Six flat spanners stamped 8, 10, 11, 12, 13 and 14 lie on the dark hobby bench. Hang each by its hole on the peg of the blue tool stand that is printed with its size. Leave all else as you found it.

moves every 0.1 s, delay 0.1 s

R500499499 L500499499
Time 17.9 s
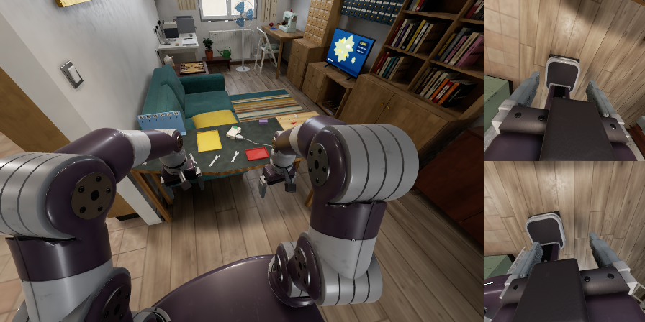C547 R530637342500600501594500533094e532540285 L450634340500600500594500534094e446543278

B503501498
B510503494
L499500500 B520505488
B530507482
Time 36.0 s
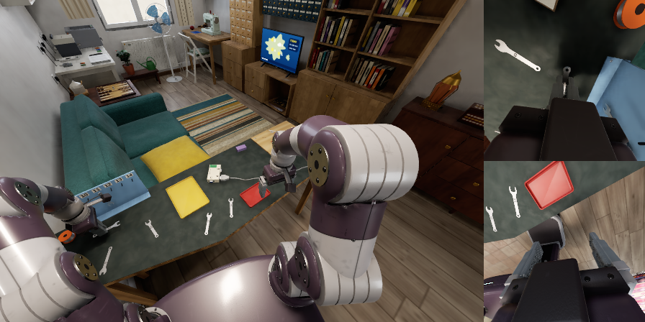C547 R530637342500600501594500533094e532540285 L364672319501600500441500581009e400565284

L501496501502505503500
L501492502505512507500
L502488504508521512500
L504485508511528517500
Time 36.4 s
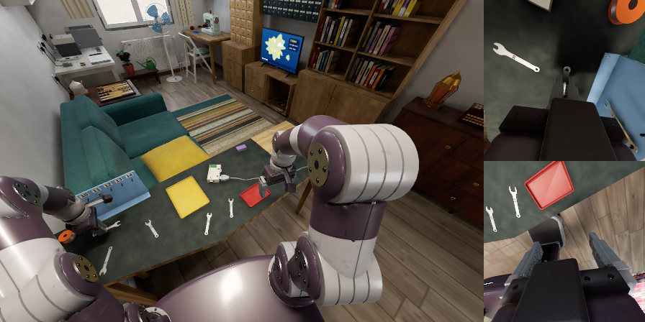C547 R531637342500600500594500533094e532540285 L364670320494600506452492587009e403561282

L507484511513527522500
Re500501500 L509484514515522523500e520481490
Re500500500 L509487514513517519500e518492490
Re500498500 L507490512510513517500e517501490
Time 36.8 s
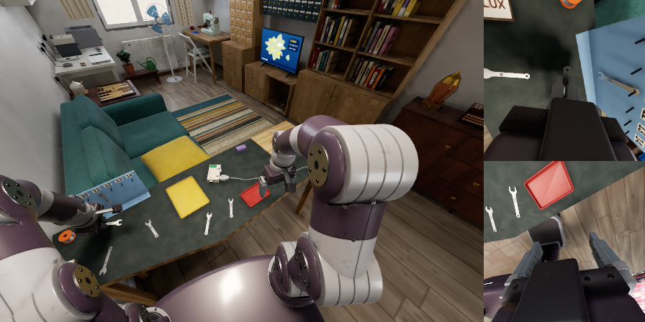C547 R530637342500600501594500533094e532540286 L366664325470590531492465594009e412555277

L507492510509511515500
L506491511508514518500
L508490515506521524500
L508490517504525531500
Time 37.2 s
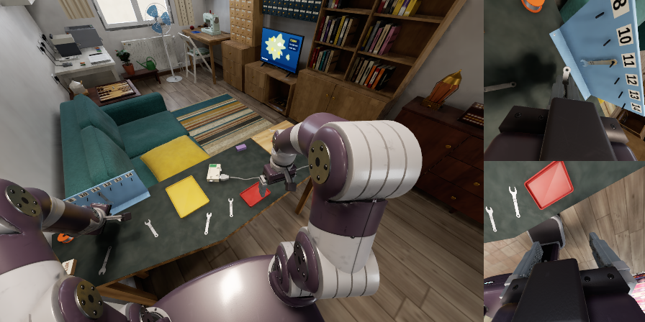C547 R530636342500600501594500533094e532538286 L369659330457576549522456587009e416555276

L508489519502525534500
L506490520502522535500
L505492520501520535500
L502494519501516531500
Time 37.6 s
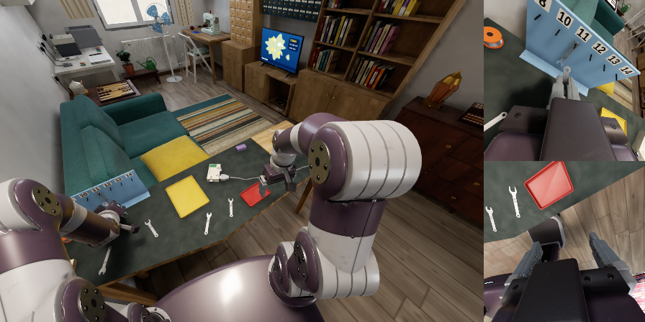C547 R530636342500600501594500533094e532538286 L372655338446549568567477570009e416562281

L499496517501510524500
L497498514501506516500
L497499511501503508500
L496500508
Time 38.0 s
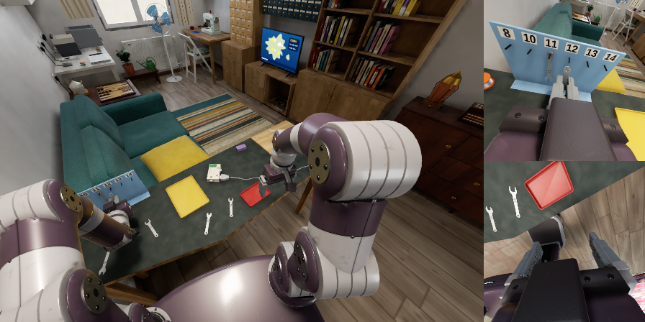C547 R530636342500600501594500533094e532538286 L372654345443531576580500560009e415569286

L497500504
L498500502
hold
hold
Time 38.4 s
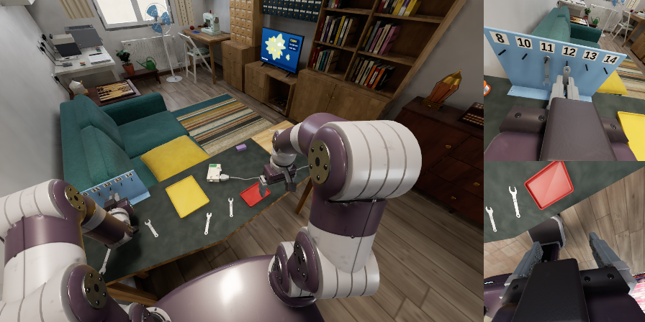C547 R530636342500600501594500533094e532539286 L370654347443530576580500560009e414570287

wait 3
L500498500
L499498501
L498498502
L497499503
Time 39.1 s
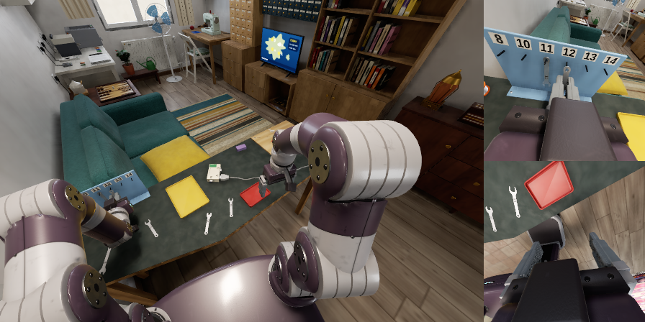C547 R530636342500600501594500533094e532539286 L370654348443530576580500560009e414570287

L497500503
L497500503
L497499503
L498499504
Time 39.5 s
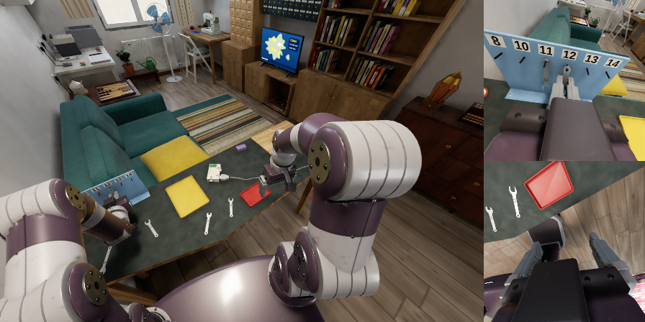C547 R530636342500600501594500533094e532539286 L368654350443530576580500560009e413571288

L498499504
L497499504
L497499503500501500517
L499499501
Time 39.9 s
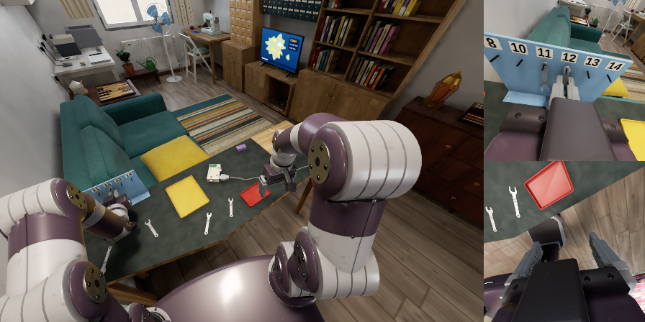C547 R530636342500600501594500533094e532539286 L367655352443531577580500559020e413571288

hold
hold
hold
hold
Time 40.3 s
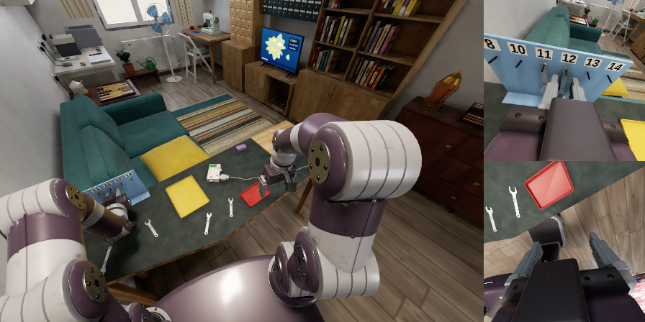C547 R530636342500600501594500533094e532539286 L367655352444531577581500559026e413571288

hold
hold
L504499492498500500500
L508499484495500500504
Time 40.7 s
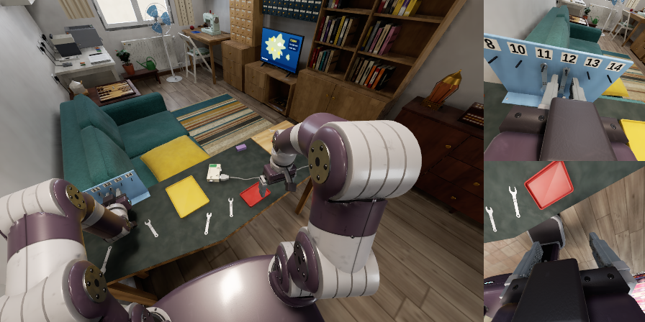C547 R530636342500600500594500533094e532539285 L368655351444532576581501559026e413571288

L511500472485502499500
L511503464475504498511
L509506459469506497500
L507509458467508495504
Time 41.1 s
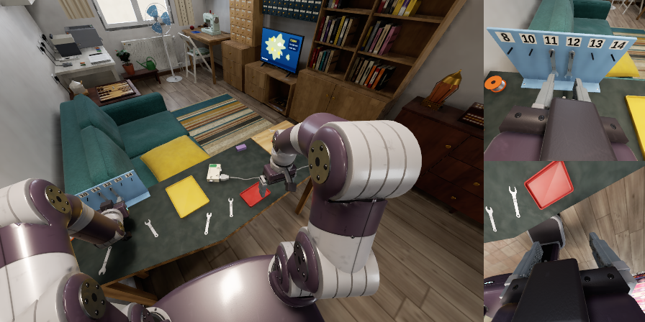C547 R530636342500600500594500533094e532539286 L371656337448555566584517552039e416560279

L505511458468508492500
L504512460470507490500
L503512465475503487500
L502511470481499486500
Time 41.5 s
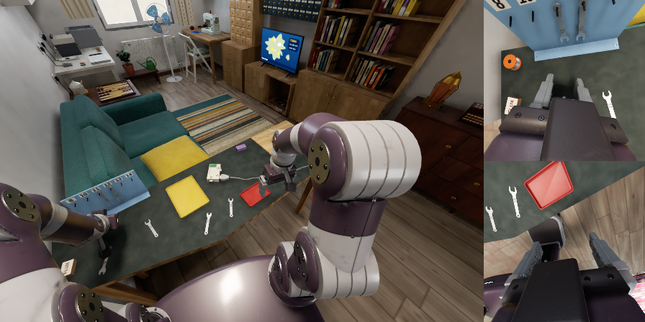C547 R530636342500600501594500533094e532539286 L373661321463583541591523535043e417552272

Re500501500 L502511472483498485500e484493506
Re500501500 L501514470480501484500e477496511
L501519469478506483500
L501521473481509484500
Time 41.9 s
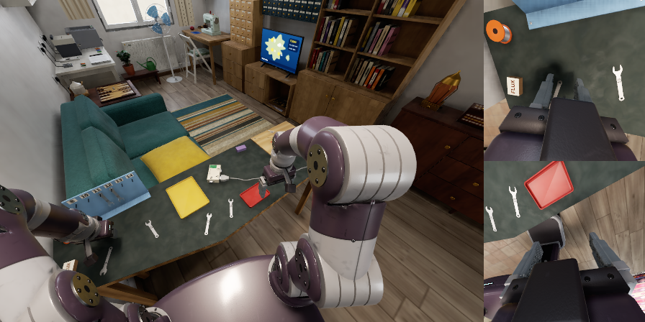C547 R530638342500600500594500533094e532540286 L374669309484598515595511528043e410553275

L502519480485510486500
L502515488490507491500
L501511495495504496500
L501506498498501498500
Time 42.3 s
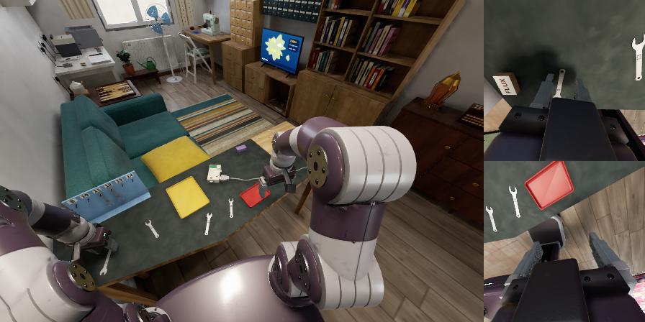C547 R531638342500600501594500533094e532540285 L374676304499600501599501516043e403559279

hold
hold
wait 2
L500501492500499500494
L498504485500499500484
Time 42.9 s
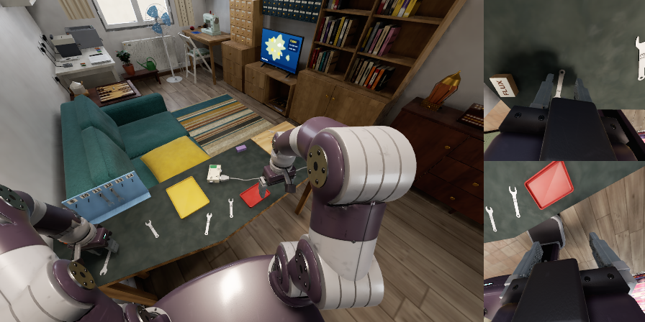C547 R530638342500600501594500533094e532540285 L374677303500600500599500516041e402560279

L498508487500499501500
L500511494500499501493
L501509498
L500505499
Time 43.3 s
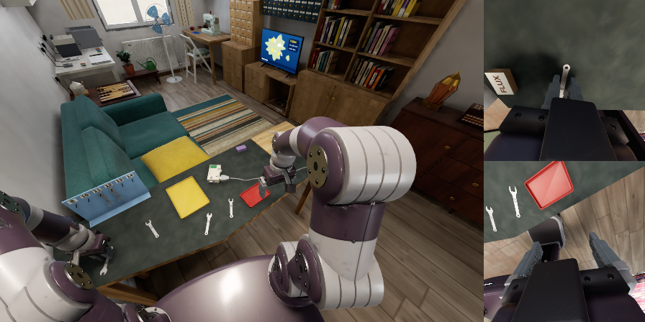C547 R530638342500600501594500533094e532540286 L374681299499600500598501518020e400562279

hold
L500500500500500500480
hold
hold
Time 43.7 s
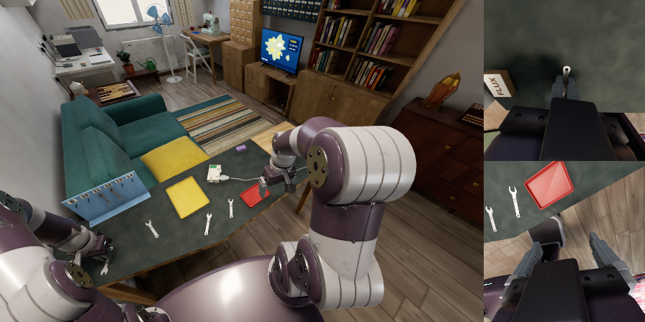C547 R530638342500600501594500533094e532540286 L373682299500600500598500518009e399562279

hold
L501499499
L501494499
L501486499
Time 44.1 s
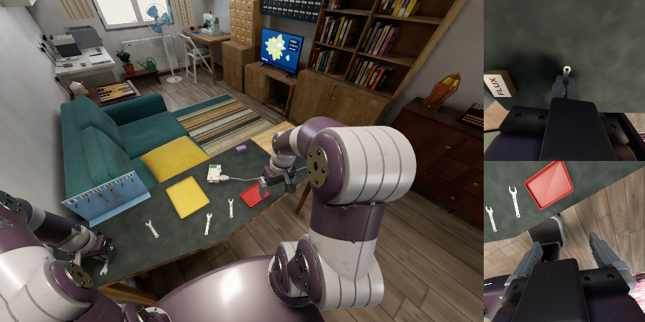C547 R530638342500600501594500533094e532540285 L374681299499600500598501518009e400562278

L501479499
L501477499
L500484500
L500493500
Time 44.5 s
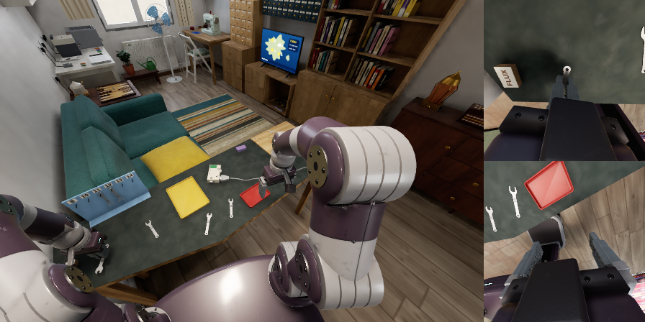C547 R530638342500600501594500533094e532540286 L373673299499600500598501518009e403557275

hold
hold
L499492501503497503500
L497484503507493508500
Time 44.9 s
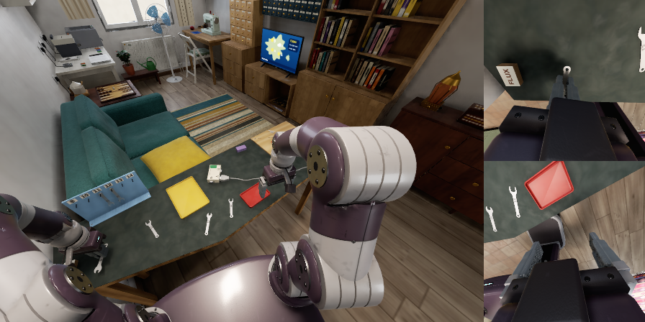C547 R531638342500600501594500533094e532540285 L373672300498600502598502520009e405556274

L492477507513489514500
L487474511518487519500
L482476515521491522500
L479479519522495523500
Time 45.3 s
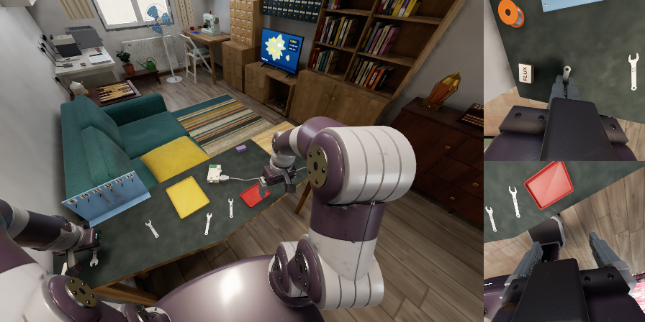C547 R530638342500600501594500533094e532540286 L367662305471593523591519537009e413549268

L477483522525494521500
L477486524529492517500
L478490525532495513500
L478492526534498510500
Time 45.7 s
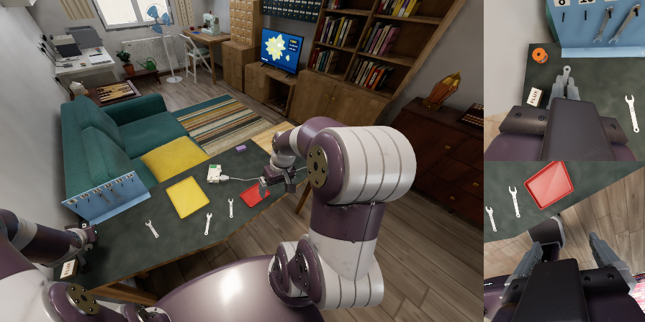C547 R530638342500600501594500533094e532540286 L358656315447567552581522554009e410553268

L479495526533500507500
L481498525529501505500
L485501521522501503500
L488502516515501502500
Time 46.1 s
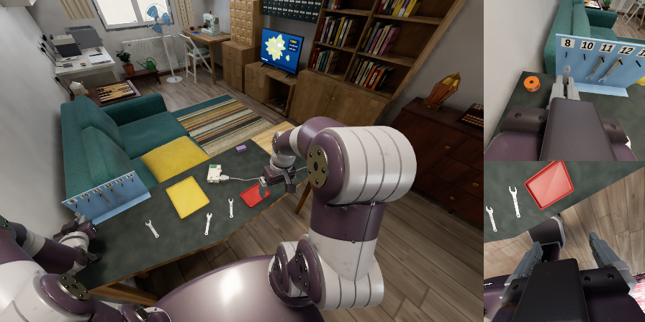C547 R531638342500600501594500533094e532540285 L350655325443537574580504560009e398566273

L491503511508501501500
L494504507
L496503505
L498502503500500500500
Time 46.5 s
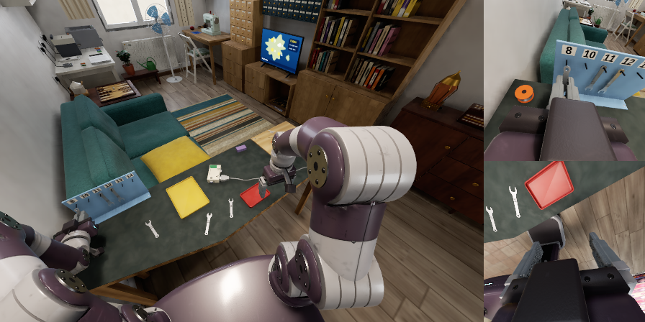C547 R530638342500600501594500533094e532540286 L347656329444531577581500559009e394572275

hold
hold
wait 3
L500498500
L499497501
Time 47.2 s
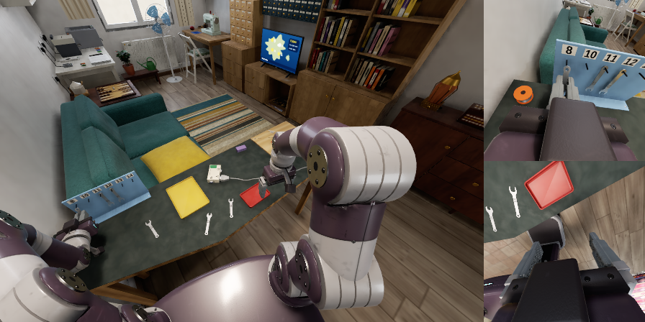C547 R530638342500600501594500533094e532540286 L346657330444531577581500559009e394572275

L498497502
L497499503
L497499504
L497499504
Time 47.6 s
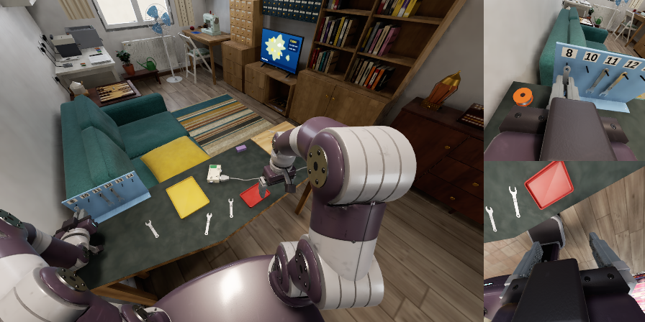C547 R530638342500600501594500533094e532540286 L345656331444531577581500559009e394572276

L497499504
L498499503
L498499503
L497499504
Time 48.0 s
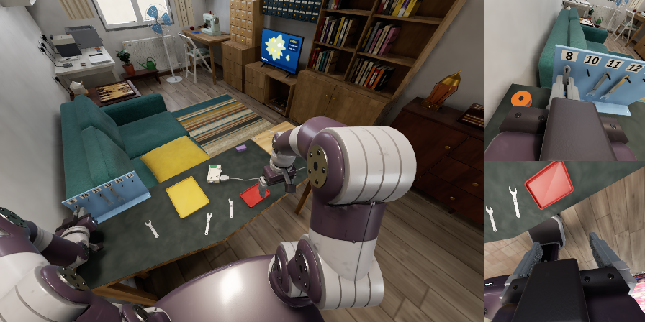C547 R530638342500600501594500533094e532540286 L344656333444531577581500559009e394573276

L498500503500500500517
hold
hold
hold
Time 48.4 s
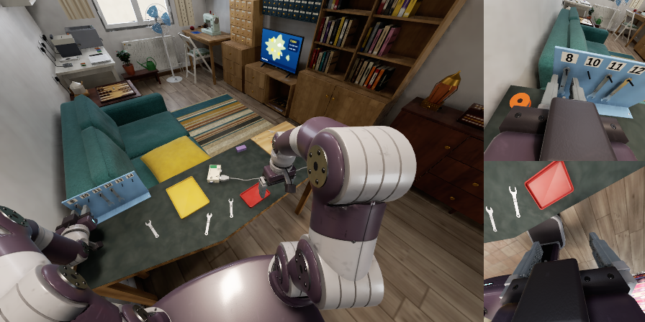C547 R530638342500600501594500533094e532540286 L343657334444531577581500559026e394573277

hold
hold
hold
hold
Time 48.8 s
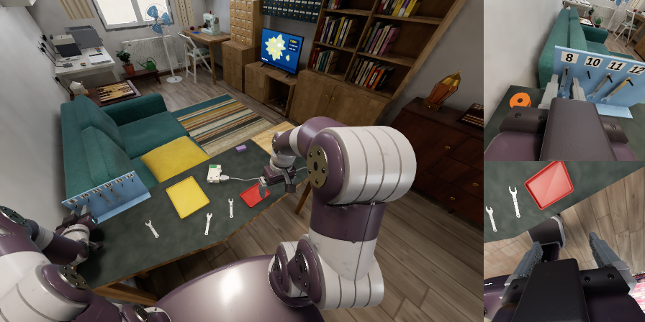C547 R530638342500600501594500533094e532540286 L343657334444531577581500559026e394573277

L507498495497501502500
L514497490492503506500
L522498488480509514500
L528500489467515521506
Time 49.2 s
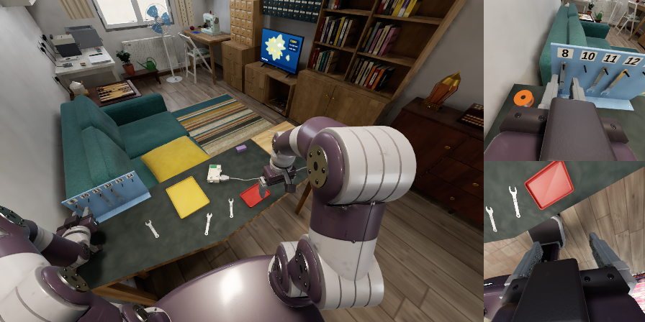C547 R531638342500600501594500533094e532540286 L348656331445536575583517553026e397569275

L532501491461519524500
L534502493461522523507
L534504495461525522500
L534505496462528521504
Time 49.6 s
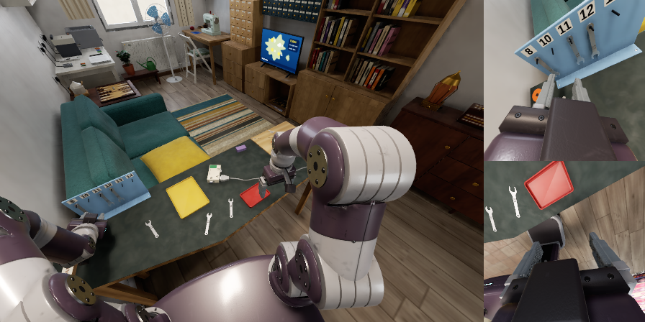C547 R530638342500600501594500533094e532540286 L362658328450558565577563504037e408559274

L534505497463532519500
L533504498465534517500
L533505499467536515500
L535506499468538512500
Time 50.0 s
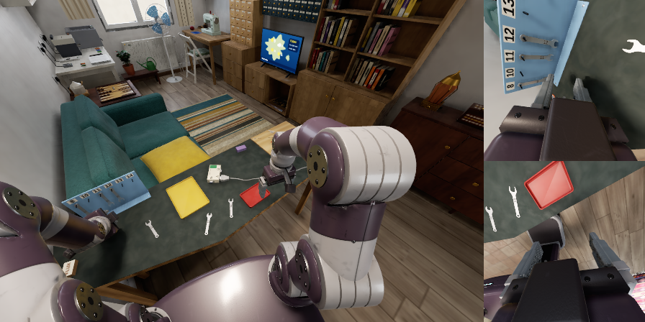C547 R530638342500600501594500533094e532540286 L376660327460576552544565438041e417553274

L542509499470535503500
L549512500472531495500
L549514500473530492500e511503513
L545515501474533493500
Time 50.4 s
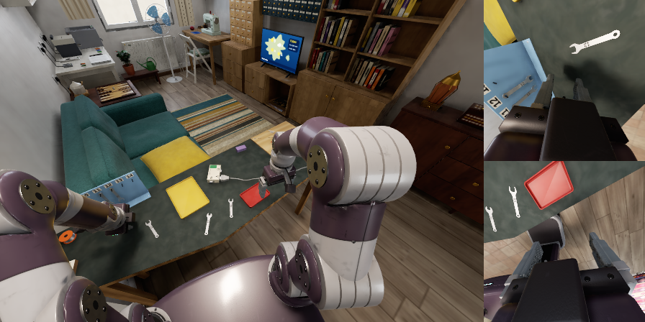C547 R530638342500600501594500533094e532540285 L394665326482594530505532405041e423551278

L539514502477540496500
L528514500481545497500
L519515499485544497500
L514515499489538497500
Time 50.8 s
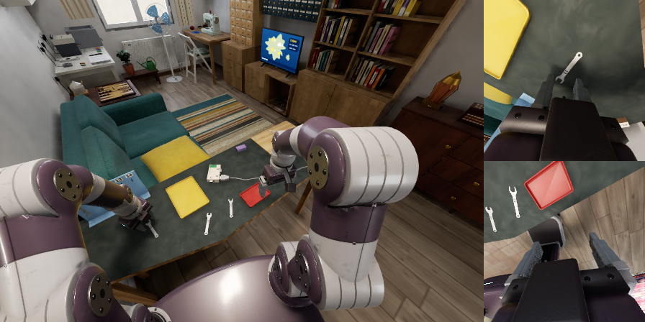C547 R530637342500600501594500533094e532540285 L407671326496600507448504415041e424555287

L508513499493525497500
L504510499496513498500
hold
L501501499500502500500
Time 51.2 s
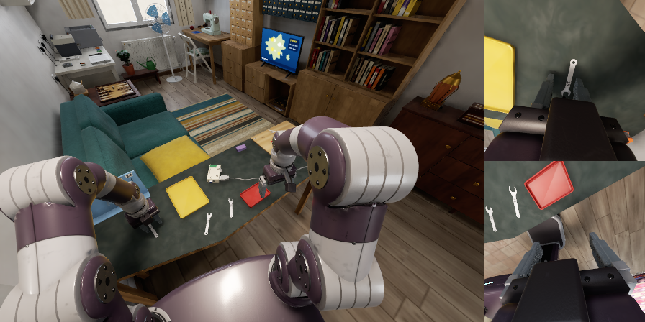C547 R530637342500600501594500533094e532540285 L409676326500600500428500430041e424559291

hold
hold
hold
L498502492501498500494
L497505486501497500485
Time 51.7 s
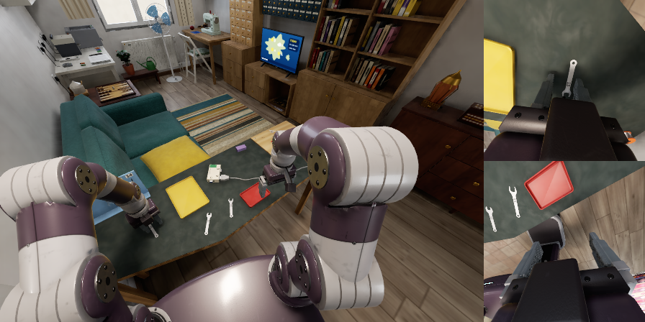C547 R530637342500600501594500533094e532540285 L409676326500600500428500431041e423559291

L498509489
L500511495500500500493
L500509499
L500505500
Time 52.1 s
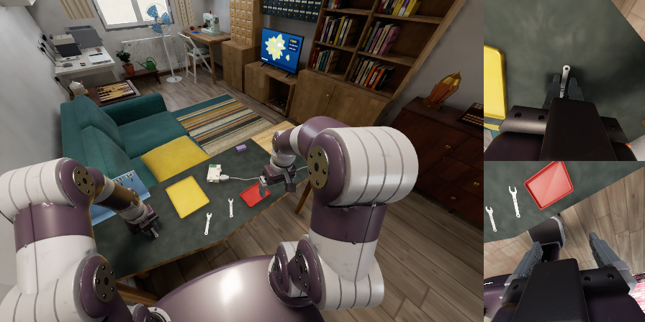C547 R530637342500600501594500533094e532540285 L408680322500600501429500429019e422561292

hold
hold
hold
L500501499500500500481
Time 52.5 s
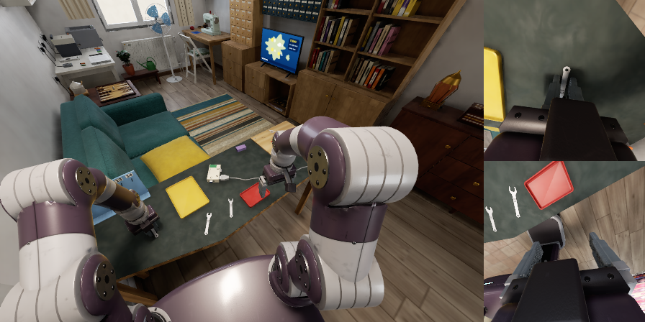C547 R530637342500600501594500533094e532540285 L408681323500600501429500429019e422562292

hold
hold
hold
L501497499
L501491499
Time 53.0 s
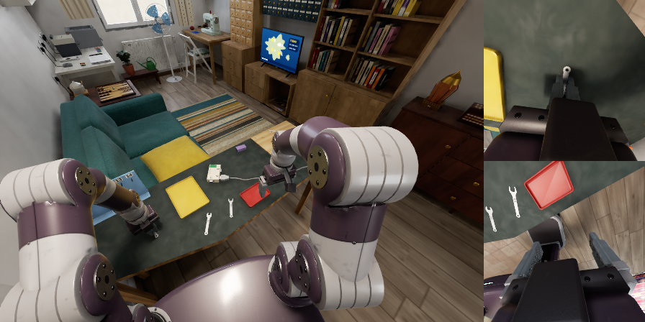C547 R530637342500600501594500533094e532540285 L408681322500600500429500429009e422561292

L500483500
L500477499
L500479499
L500489499
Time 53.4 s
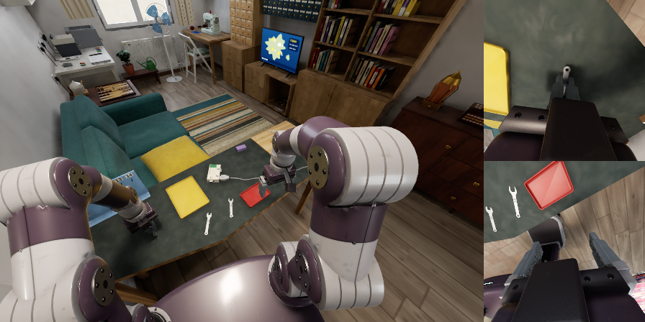C547 R530637342500600500594500533094e532540285 L408673322500600501429500429009e424556287

hold
hold
hold
L500496500502493501500
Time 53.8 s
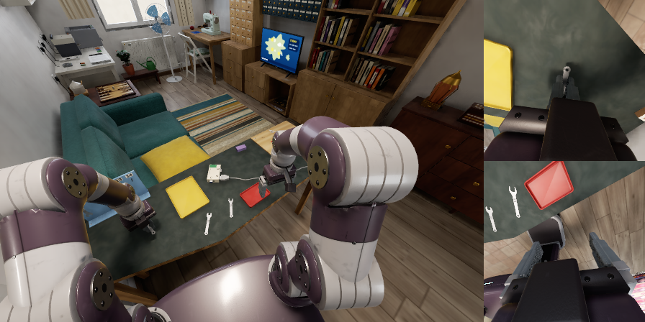C547 R530637342500600501594500533094e532540285 L408672322500600500429500429009e424556287

L499493501505484502500
L497489503509472502500
L495487505514463502500
L491485509519464503500
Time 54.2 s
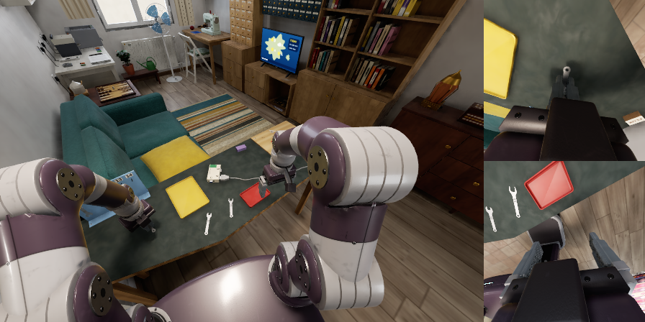C547 R530637342500600500594500533094e532540285 L407669324496599510454507412009e426552282

L489484512522470504500
L489487511519480503500
L490491509516489503500
L490493508513492504500
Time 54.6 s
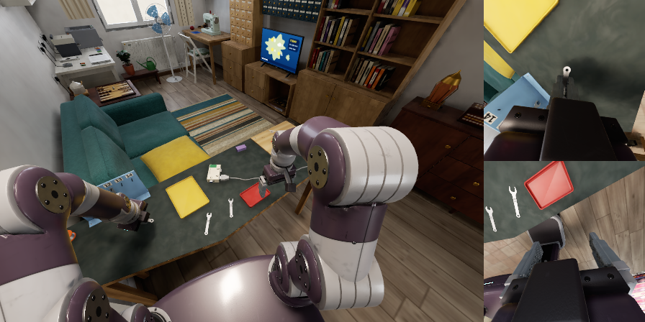C547 R530637342500600501594500533094e532540285 L403663329484593534489532406009e428550276

L490493508513493503500
L490492509516485499500
L489492510521472492500
L488493511525464486500
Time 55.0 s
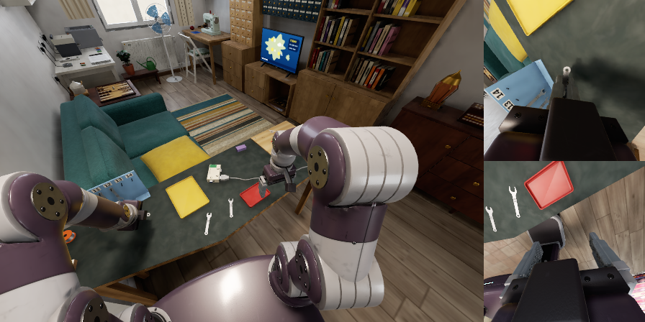C547 R530637342500600501594500533094e532540285 L398660333475583550507553415009e427551275

L488493511527463484500
L487493511528464482500
L487494511528466481500
L487494512529468480500
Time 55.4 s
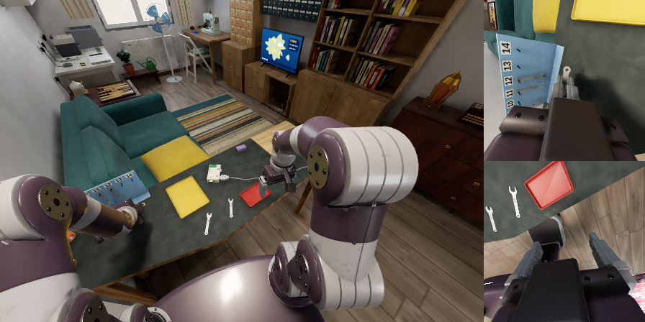C547 R530637342500600501594500533094e532540285 L393658338464568564559569459009e426555277

L486494512531469479500
L486495513532471478500
L485495514533473478500
L485495514533476478500
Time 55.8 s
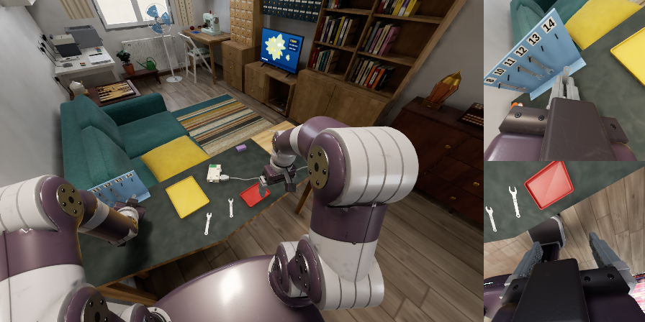C547 R530637342500600501594500533094e532540285 L387655344453551572584550520009e424562283

L486496514532480479500
L488498512527485483500
Re500499500 L490499510520490487500e503520495
L492499508512494492500
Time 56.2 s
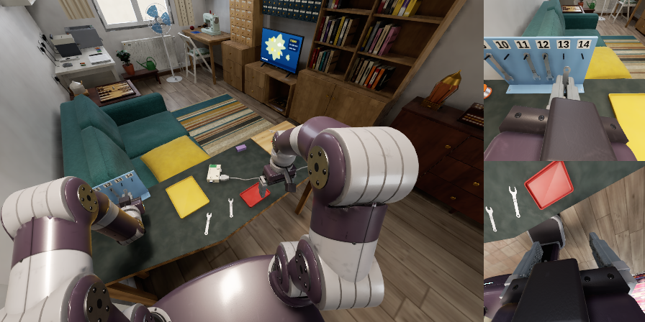C547 R530637342500600501594500533094e532540285 L381654349445533576582508556009e423570286

L494499506
L495500506
L496501504
L498500502
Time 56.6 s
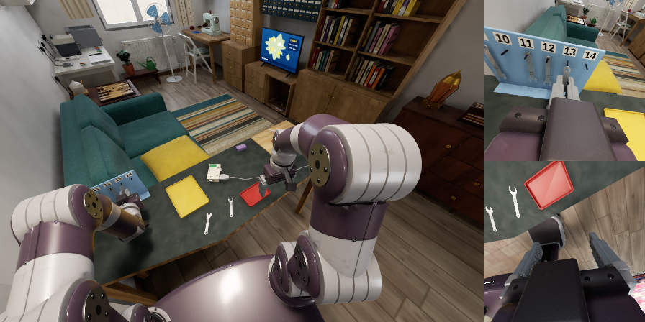C547 R530636342500600501594500533094e532539285 L378654353444531577581500559009e422572286

hold
hold
hold
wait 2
L500500501
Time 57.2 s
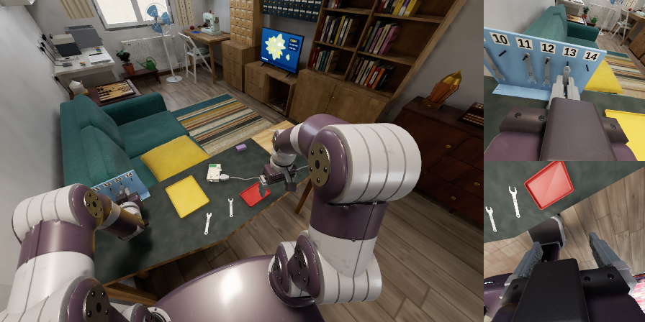C547 R530636342500600501594500533094e532539285 L378654353444531577581500559009e422572286

L499500503
L498500504
L498500503
L497500503
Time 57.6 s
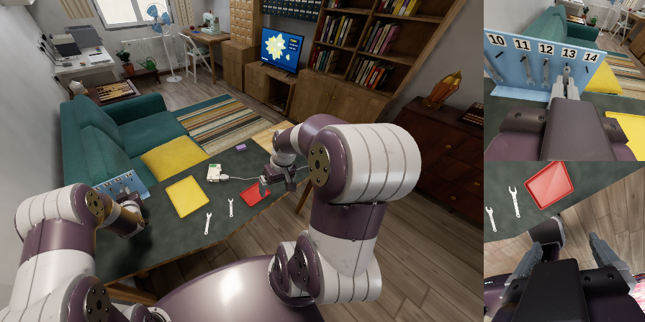C547 R530636342500600501594500533094e532539285 L377654355444531577581500559009e422572287

L497499503
L497499503
L497499503
L497499504
